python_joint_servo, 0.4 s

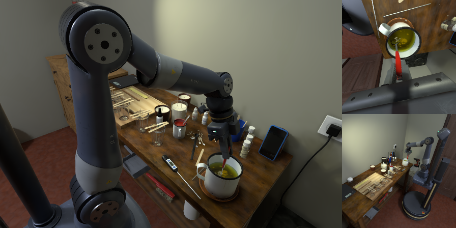R joints 12 13 97 -21 64 -101, 420 -150 193, 5 -34 -94, 99 13 0, 15. Torso joints 532. Base. Camera -37 -328 618, 61 58 -54, 71 -71 4
arm.servo_j([0.212, 0.230, 1.697, -0.363, 1.117, -1.767])
arm.gripper.move(0.015)
torso.move(0.532)
base.move(0.000, 0.000, 0.000)

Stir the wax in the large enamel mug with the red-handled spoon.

arm.servo_j([0.156, 0.362, 1.533, -0.367, 1.169, -1.724])
arm.gripper.move(0.008)
